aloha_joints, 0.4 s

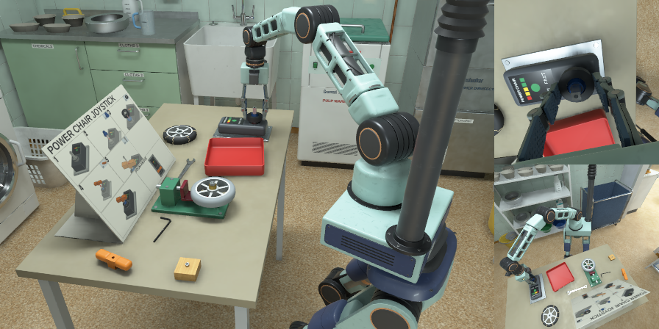R joints 29 53 2 59 -1 68 -147, 599 -302 85, 1 1 -100, -87 -49 -1, 56. Torso joints 323. Base. Camera -188 846 712, 50 -69 -52, -82 -58 -2
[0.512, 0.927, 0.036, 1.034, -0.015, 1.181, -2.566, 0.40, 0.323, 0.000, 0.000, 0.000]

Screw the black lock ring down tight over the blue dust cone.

[0.484, 0.928, -0.021, 1.044, 0.034, 1.166, -2.294, 0.34, 0.323, 0.000, 0.000, 0.000]
